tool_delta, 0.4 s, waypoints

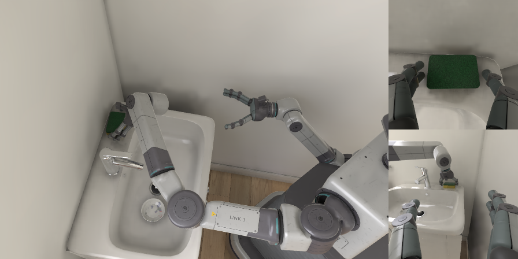R 216 947 603, -100 7 1, 1 -5 100, 126, tips 0 -75 146, 12 74 147, -12 74 147. L -202 1041 575, -63 77 9, 15 0 99, 111, tips 0 65 145, 12 -63 147, -12 -64 147. Camera 1913, 8 88 47, 100 -9 0

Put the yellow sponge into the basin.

R500499500500500500500 L497500508500500500487t500494500i500506500m500508500
